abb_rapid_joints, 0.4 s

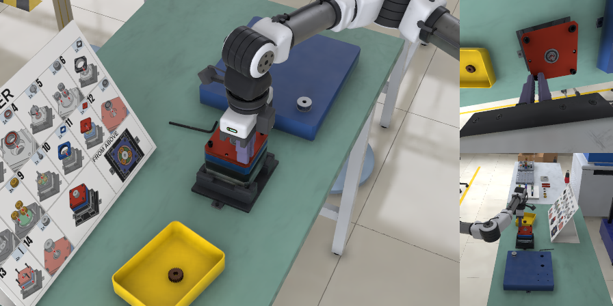R joints 17 95 -79 99 97 -99 -107, 668 278 119, 0 1 -100, 17 -99 -1, 8. Torso joints 612. Camera 203 979 1024, 39 -55 -73, -81 -59 1
MoveAbsJ [16.9,94.7,-79.5,99.2,96.7,-99.2,-106.6], vmax, fine, tool0;
g_MoveTo 8.4;
Set_torso [611.9];

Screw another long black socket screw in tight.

MoveAbsJ [17.2,95.9,-80.6,99.2,97.7,-97.9,-54.9], vmax, fine, tool0;
g_MoveTo 0.0;
